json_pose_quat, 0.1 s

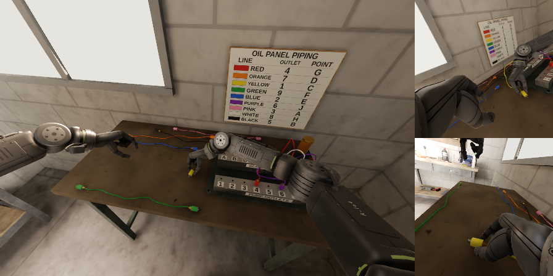R 524 67 30, -41 25 -88, 52 85 0, 5, tips 13 26 105, 13 51 105, 6 37 56, -8 35 50, -18 34 45. L 504 274 176, -2 -47 -88, -86 46 -23, 17, tips 13 -19 105, 13 -60 105, 5 -36 62, -8 -34 55, -18 -33 50. Base. Head 0 42. Camera 138 2 571, 74 0 -67, 0 -100 0
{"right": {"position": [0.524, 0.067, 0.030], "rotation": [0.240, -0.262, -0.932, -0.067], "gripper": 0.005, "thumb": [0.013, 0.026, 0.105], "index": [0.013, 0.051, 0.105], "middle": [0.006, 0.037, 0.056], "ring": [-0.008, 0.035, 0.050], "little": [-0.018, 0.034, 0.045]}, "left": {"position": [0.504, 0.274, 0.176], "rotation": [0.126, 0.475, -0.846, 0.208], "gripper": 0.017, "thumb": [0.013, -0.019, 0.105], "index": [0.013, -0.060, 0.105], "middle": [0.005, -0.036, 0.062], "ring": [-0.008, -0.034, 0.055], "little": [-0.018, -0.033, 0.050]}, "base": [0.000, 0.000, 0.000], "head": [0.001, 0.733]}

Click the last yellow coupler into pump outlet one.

{"right": {"position": [0.524, 0.057, 0.072], "rotation": [0.165, -0.226, -0.958, -0.069], "gripper": 0.000, "thumb": [0.013, 0.032, 0.103], "index": [0.014, 0.044, 0.104], "middle": [0.005, 0.037, 0.057], "ring": [-0.008, 0.035, 0.049]}, "left": {"thumb": [0.012, -0.019, 0.105], "index": [0.012, -0.060, 0.105], "middle": [0.005, -0.037, 0.061]}}
